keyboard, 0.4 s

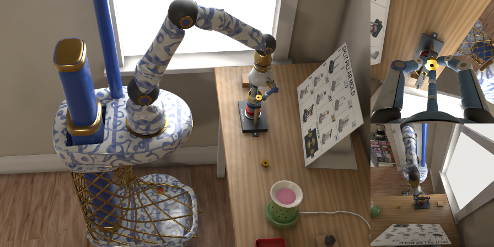R 246 1354 1309, 0 100 -1, -100 0 7, 23, tips 0 -20 146, 17 10 145, -17 10 146. Base. Camera 1537, -2 75 66, 100 2 0

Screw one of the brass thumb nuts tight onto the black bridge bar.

> a1 f4 x15
